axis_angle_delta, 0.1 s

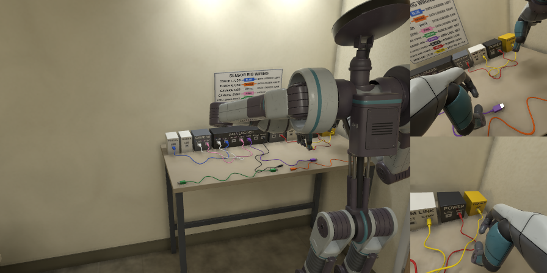R 725 -265 114, 16 20 -97, 78 -62 0, 11, tips 24 36 133, 26 81 135, 9 54 93. L 542 -46 87, 4 -25 -97, -99 -12 -1, 10, tips 24 -37 133, 26 -80 136, 8 -54 93. Base. Camera -1086 664 817, 93 -8 -36, -9 -100 -2

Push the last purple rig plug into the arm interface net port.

right position: 0.0 0.0 0.1; rotation: -0.07 -1.00 0.03 0.1; gripper: 1.1; thumb: 0.0 0.0 0.0; index: 0.0 0.0 0.0; middle: 0.0 0.0 0.0
left position: 0.2 -0.3 -3.5; rotation: -0.53 -0.85 0.06 0.3; gripper: 1.0; thumb: 0.0 0.0 0.0; index: 0.0 0.0 0.0; middle: 0.0 0.0 0.0
base: 0.0 0.0 0.0
